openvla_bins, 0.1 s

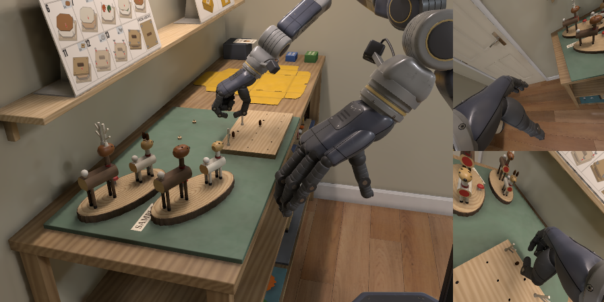R 11 -90 1228, -3 90 44, -99 4 -16, 5, tips 18 32 106, 18 62 108, 6 43 74, -10 40 66, -22 39 60. L 135 59 605, 4 89 46, 99 -9 9, 96, tips 15 12 123, 21 -106 124, 4 -106 125, -13 -107 122, -28 -104 102. Base. Camera 565, -3 -89 -45

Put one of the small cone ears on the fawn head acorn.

129 133 132 127 124 127 14 128 128 128 128 128 128 128 128 128 128 128 128 128 128 128 128 128 128 128 128 128 255 128 128 128 128 128 128 128 128 128 128 128 128 128 128 128 128 128 128
